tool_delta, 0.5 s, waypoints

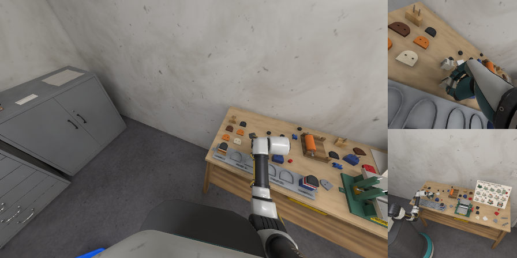R 381 636 385, 0 100 0, 54 0 84, 17, tips 16 31 124, 21 63 125, 4 63 125, -12 58 122, -28 59 109. Base. Camera 687, 0 76 65, 100 1 0

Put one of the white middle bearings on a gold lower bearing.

R433507440499500525486t502519493i500487496m500492497r500500500l500500500 B500500500
